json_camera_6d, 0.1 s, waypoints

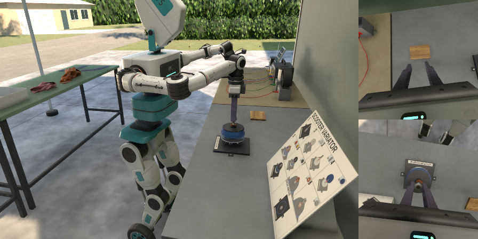R 257 -10 1180, 3 92 40, 25 -40 88, 26. L 389 -202 1525, 44 85 28, -19 40 -90, 46. Base. Camera 625, -3 -92 -40
{"right": {"position": [0.257, -0.010, 1.180], "rotation": [-0.967, -0.071, 0.244, 0.252, -0.395, 0.883], "gripper": 0.026}, "left": {"position": [0.389, -0.202, 1.525], "rotation": [0.875, -0.345, -0.340, -0.192, 0.397, -0.898], "gripper": 0.046}, "base": [0.000, 0.000, 0.000]}

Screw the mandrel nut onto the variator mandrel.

{"right": {"position": [0.257, -0.011, 1.182], "rotation": [-0.969, -0.067, 0.237, 0.244, -0.396, 0.885], "gripper": 0.000}, "left": {"position": [0.389, -0.202, 1.525], "rotation": [0.869, -0.350, -0.350, -0.201, 0.397, -0.896], "gripper": 0.046}, "base": [0.000, 0.000, 0.000]}
